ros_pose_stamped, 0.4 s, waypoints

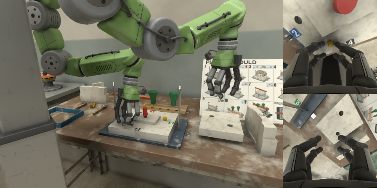R 473 -237 184, 0 0 -100, 98 -18 0, 43, tips 18 -30 147, 18 30 146, -18 29 147, -18 -29 147. L 212 18 63, -23 -1 -97, 2 -100 1, 24, tips 18 20 146, 18 -20 146, -18 -18 146, -18 18 146. Base. Camera -123 -538 371, 58 76 -29, 79 -61 -4
right_pose: {position: {x: 0.4733, y: -0.2374, z: 0.1837}, orientation: {x: -0.768, y: -0.640, z: 0.000, w: 0.000}}
right_gripper: {position: 0.0431}
right_thumb: {thumb_x: 0.0184, thumb_y: -0.0295, thumb_z: 0.1467}
right_index: {index_x: 0.0184, index_y: 0.0295, index_z: 0.1465}
right_middle: {middle_x: -0.0184, middle_y: 0.0291, middle_z: 0.1466}
right_ring: {ring_x: -0.0184, ring_y: -0.0295, ring_z: 0.1468}
left_pose: {position: {x: 0.2123, y: 0.0183, z: 0.0626}, orientation: {x: 0.993, y: 0.009, z: -0.117, w: 0.005}}
left_gripper: {position: 0.0240}
left_thumb: {thumb_x: 0.0184, thumb_y: 0.0198, thumb_z: 0.1465}
left_index: {index_x: 0.0184, index_y: -0.0203, index_z: 0.1464}
left_middle: {middle_x: -0.0184, middle_y: -0.0177, middle_z: 0.1462}
left_ring: {ring_x: -0.0184, ring_y: 0.0177, ring_z: 0.1462}
base: {forward: 0.0000, left: 0.0000, turn_left: 0.000}

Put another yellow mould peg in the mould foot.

right_pose: {position: {x: 0.4735, y: -0.2373, z: 0.1837}, orientation: {x: -0.768, y: -0.640, z: 0.000, w: 0.000}}
right_gripper: {position: 0.0428}
right_thumb: {thumb_x: 0.0184, thumb_y: -0.0296, thumb_z: 0.1467}
right_index: {index_x: 0.0184, index_y: 0.0296, index_z: 0.1464}
right_middle: {middle_x: -0.0184, middle_y: 0.0292, middle_z: 0.1466}
right_ring: {ring_x: -0.0184, ring_y: -0.0293, ring_z: 0.1467}
left_pose: {position: {x: 0.2161, y: 0.0209, z: 0.0877}, orientation: {x: 0.992, y: 0.044, z: -0.117, w: 0.009}}
left_gripper: {position: 0.0250}
left_thumb: {thumb_x: 0.0184, thumb_y: 0.0205, thumb_z: 0.1464}
left_index: {index_x: 0.0184, index_y: -0.0206, index_z: 0.1464}
left_middle: {middle_x: -0.0184, middle_y: -0.0205, middle_z: 0.1463}
left_ring: {ring_x: -0.0184, ring_y: 0.0205, ring_z: 0.1463}
base: {forward: 0.0001, left: 0.0000, turn_left: 0.000}
